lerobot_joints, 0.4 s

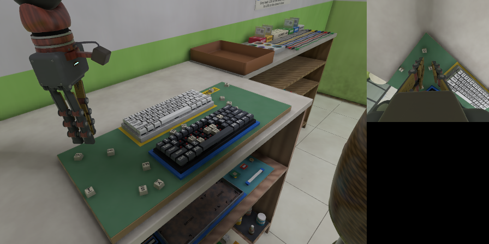R joints -51 45 19 62 0 54 -2, 498 572 91, 0 -1 -100, 80 -60 0, 22. Torso joints 257. Camera 45 595 364, 72 -43 -54, -53 -85 -3
{"j1.pos": -50.8, "j2.pos": 44.9, "j3.pos": 19.1, "j4.pos": 62.5, "j5.pos": -0.3, "j6.pos": 53.6, "j7.pos": -1.9, "grip.pos": 17, "t1.pos": 256.9}

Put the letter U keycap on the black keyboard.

{"j1.pos": -51.5, "j2.pos": 52.2, "j3.pos": 16.9, "j4.pos": 55.6, "j5.pos": 0.1, "j6.pos": 55.1, "j7.pos": -7.4, "grip.pos": 17, "t1.pos": 256.9}
